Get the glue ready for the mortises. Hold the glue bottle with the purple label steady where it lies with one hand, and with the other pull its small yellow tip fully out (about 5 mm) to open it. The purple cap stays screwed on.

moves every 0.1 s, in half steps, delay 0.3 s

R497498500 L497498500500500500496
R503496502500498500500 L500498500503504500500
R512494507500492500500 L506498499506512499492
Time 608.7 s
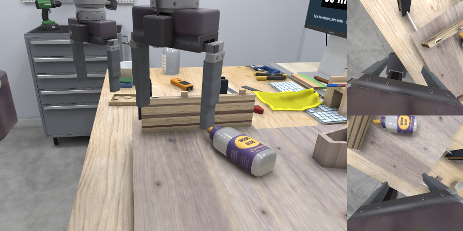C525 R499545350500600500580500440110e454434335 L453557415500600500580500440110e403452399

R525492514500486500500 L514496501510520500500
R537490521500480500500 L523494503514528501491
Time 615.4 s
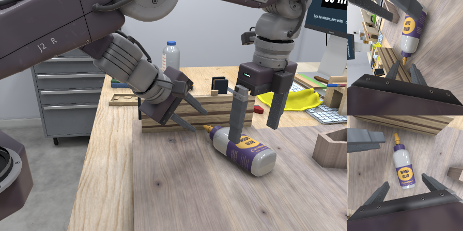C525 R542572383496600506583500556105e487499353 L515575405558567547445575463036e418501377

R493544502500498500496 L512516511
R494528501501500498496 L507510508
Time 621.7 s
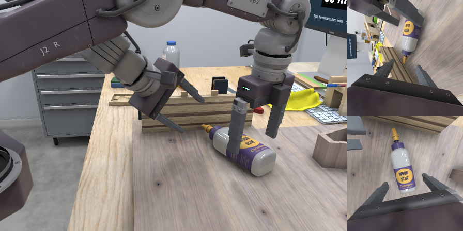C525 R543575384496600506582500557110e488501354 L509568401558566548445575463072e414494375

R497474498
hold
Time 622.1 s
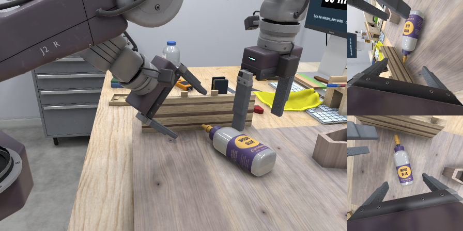C525 R544563383496600506582500557110e488501353 L508568400557566548445575462110e413492375

R496498499
hold
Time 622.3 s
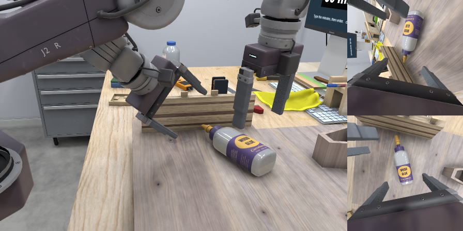C525 R544562383496600506582500557110e488501353 L508568400557566548445575462110e413492375

hold
hold
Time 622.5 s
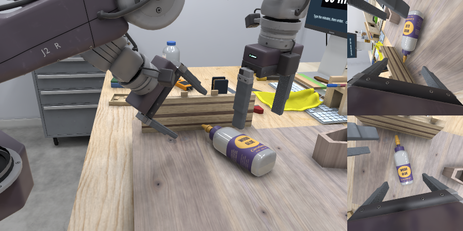C525 R544562383496600506582500557110e488501353 L508568400557566548445575462110e413492375

hold
hold
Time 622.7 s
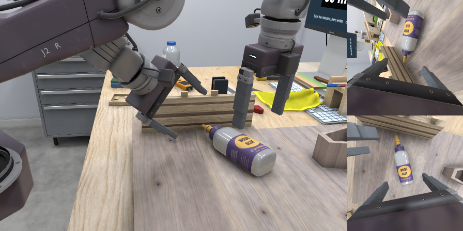C525 R544562383496600506582500557110e488501353 L508568400557566548445575462110e413492375

hold
hold
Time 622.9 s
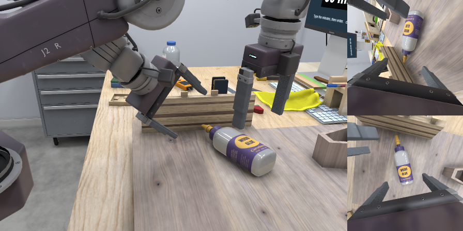C525 R544562383496600506582500557110e488501353 L508568400557566548445575462110e413492375

done
